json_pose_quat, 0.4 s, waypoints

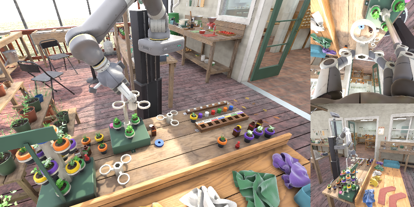R 410 -457 1156, 7 49 -87, -99 14 -1, 32, tips 0 -30 175, 30 96 176, 0 26 177, -30 98 175. Base. Camera 965 -742 1520, -66 51 -55, 62 78 -2
{"arm": {"position": [0.410, -0.457, 1.156], "rotation": [0.194, -0.634, 0.730, 0.165], "gripper": 0.032, "thumb": [0.000, -0.030, 0.175], "index": [0.030, 0.096, 0.176], "middle": [0.000, 0.026, 0.177], "ring": [-0.030, 0.098, 0.175]}, "base": [0.000, 0.000, 0.000]}

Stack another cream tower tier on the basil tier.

{"arm": {"position": [0.316, -0.447, 1.216], "rotation": [0.172, -0.720, 0.645, 0.192], "gripper": 0.018, "thumb": [0.000, -0.017, 0.171], "index": [0.030, 0.094, 0.176], "middle": [0.000, 0.005, 0.171], "ring": [-0.030, 0.094, 0.176]}, "base": [0.000, 0.000, -0.001]}
